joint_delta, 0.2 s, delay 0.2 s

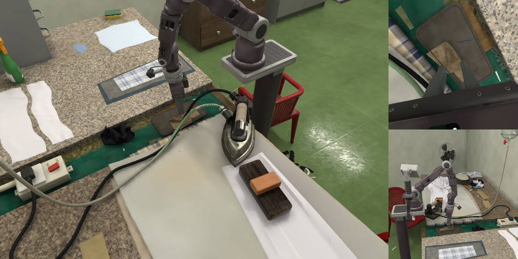R joints -6 48 -16 125 44 19 152, 381 -54 43, -8 3 -100, -34 -94 0, 32. Camera 770 707 819, -35 -59 -73, -85 53 -2

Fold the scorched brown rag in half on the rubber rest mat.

R513550517456499492487500
